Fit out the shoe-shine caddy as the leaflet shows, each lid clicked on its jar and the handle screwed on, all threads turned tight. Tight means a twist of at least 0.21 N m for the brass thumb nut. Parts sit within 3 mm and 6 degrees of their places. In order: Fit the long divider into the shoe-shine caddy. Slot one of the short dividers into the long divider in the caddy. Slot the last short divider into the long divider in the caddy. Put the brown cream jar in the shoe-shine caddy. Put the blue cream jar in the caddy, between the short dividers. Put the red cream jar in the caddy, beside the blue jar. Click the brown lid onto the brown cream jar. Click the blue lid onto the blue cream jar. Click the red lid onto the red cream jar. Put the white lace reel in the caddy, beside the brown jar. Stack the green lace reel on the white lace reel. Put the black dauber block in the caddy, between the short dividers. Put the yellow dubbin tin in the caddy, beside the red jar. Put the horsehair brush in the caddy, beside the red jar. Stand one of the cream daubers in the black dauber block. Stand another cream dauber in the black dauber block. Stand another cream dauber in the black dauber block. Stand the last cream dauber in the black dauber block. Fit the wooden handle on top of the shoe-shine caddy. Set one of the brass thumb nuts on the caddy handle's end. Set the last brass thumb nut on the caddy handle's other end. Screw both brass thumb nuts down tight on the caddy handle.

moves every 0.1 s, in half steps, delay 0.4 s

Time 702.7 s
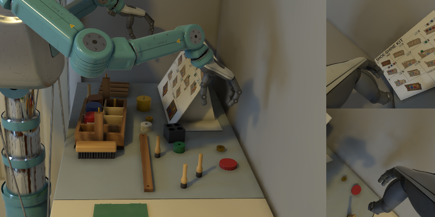C525 R547640574500600500599500513061t515509624i523585625m506585625e461594532 L487634720528595510411530466055t516489624i524418625m506419625e387627707

R500514500e500520503 L502514499e503516490
R500528500e499542506 L500528500e503532490
R500542500e498558507 L500540500e502542493
R501550502e497562510 L502550499e498544494
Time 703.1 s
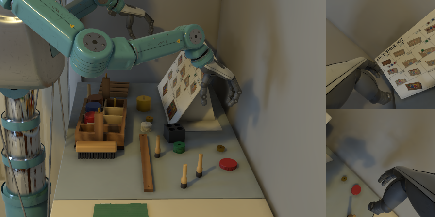C525 R547640574500600500599500513061t515509624i523585625m506585625e461594532 L487634721527596511411529465055t516489624i524418625m506419625e387627707

R500554500e497560510 L500552500e497544492
R500548500e499556506 L500548500e498542494
R500542500e500552503 L500542500e500542497
R500540500e501552502 L500540500e502542499
